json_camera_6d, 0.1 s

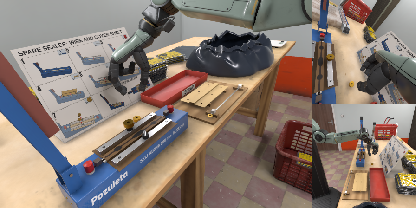R -72 -51 578, 8 87 48, -99 11 -3, 36, tips 19 29 148, 31 83 149, 8 84 149, -13 49 80. Base. Camera 352, -9 -87 -48
{"arm": {"position": [-0.072, -0.051, 0.578], "rotation": [0.076, 0.472, -0.878, -0.994, 0.111, -0.026], "gripper": 0.036, "thumb": [0.019, 0.029, 0.148], "index": [0.031, 0.083, 0.149], "middle": [0.008, 0.084, 0.149], "ring": [-0.013, 0.049, 0.080]}, "base": [0.000, 0.000, 0.000]}

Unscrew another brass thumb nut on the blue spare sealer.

{"arm": {"position": [-0.073, -0.058, 0.564], "rotation": [-0.037, 0.482, -0.876, -0.996, 0.057, 0.074], "gripper": 0.036, "thumb": [0.019, 0.029, 0.148], "index": [0.031, 0.083, 0.149], "middle": [0.008, 0.084, 0.149], "ring": [-0.013, 0.049, 0.079]}, "base": [0.000, 0.000, 0.000]}
